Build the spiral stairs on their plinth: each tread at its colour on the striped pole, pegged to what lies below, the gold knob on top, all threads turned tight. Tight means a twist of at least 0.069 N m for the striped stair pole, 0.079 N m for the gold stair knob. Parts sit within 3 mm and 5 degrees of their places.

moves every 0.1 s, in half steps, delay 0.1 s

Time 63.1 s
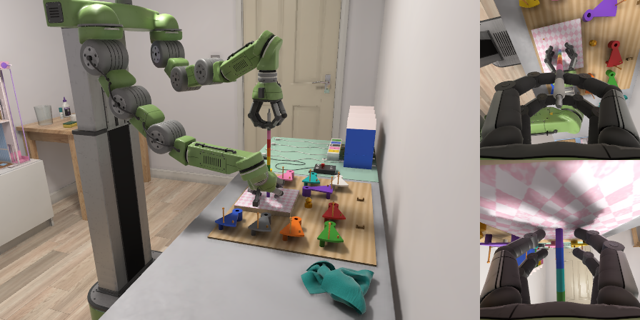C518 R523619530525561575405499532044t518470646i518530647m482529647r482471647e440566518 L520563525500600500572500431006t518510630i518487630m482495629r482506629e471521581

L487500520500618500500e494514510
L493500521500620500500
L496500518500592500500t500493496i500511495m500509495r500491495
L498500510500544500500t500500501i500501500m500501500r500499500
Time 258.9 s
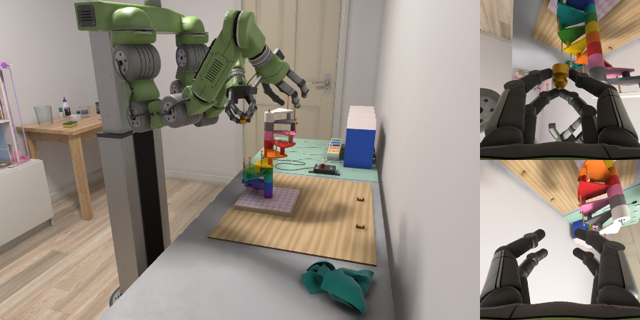C518 R536534494557571542441500581044t518470647i518530647m482530647r482470647e456542503 L502554533513571430598500519021t518519646i518482646m482493646r482504646e461567615

R497460504e504466498 L499462503e504466496
R497456504e504460498 L497456504e506462495
R497460504e502462499 L496460502e503462496
R499464503e502464499 L498462501e502462499
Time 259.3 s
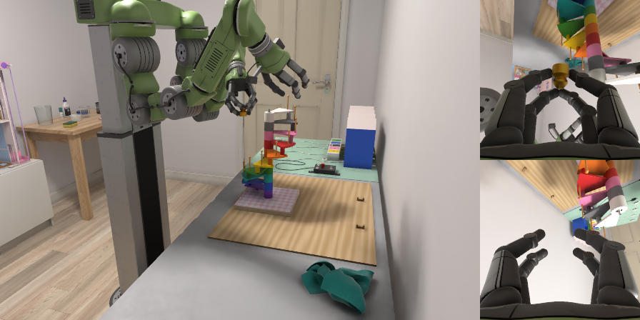C518 R536525495557571541441500581044t518470647i518530647m482530647r482470647e457534503 L502545533514571430598500519021t518519646i518482646m482493646r482504646e461559614

R498462501e502464499 L499462503e502462499
R498462501e502464499 L499462503e502462499
R497460504e502462499 L497462504e502462499
R497462504e500462500 L496462502e502462499
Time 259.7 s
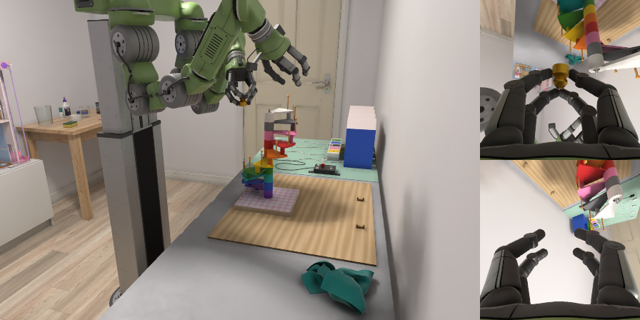C518 R536517494557571541441500581044t518470647i518530647m482530647r482470647e457525503 L502538533513571431598500519021t518519646i518482646m482493646r482504646e461551614

R497464504e500464500 L498464501500500500500e502462499
R498462501e502464499 L499462503e502462499
R498462501e502464499 L499462503e500462500
R499460503e502462499 L499460503e502462499
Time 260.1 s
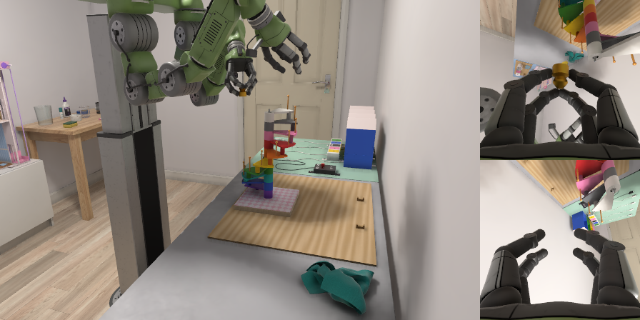C518 R536509494557571541441500581044t518470647i518530647m482530647r482470647e457517503 L502529533513571431598500519021t518519646i518482646m482493646r482504646e461543614

R497460504e502462499 L497462504e502462499
R497460504e502462499 L497462504e502462499
R497462504e502464499 L496462502e502462499
R497464504e502466499 L498464501e502464499
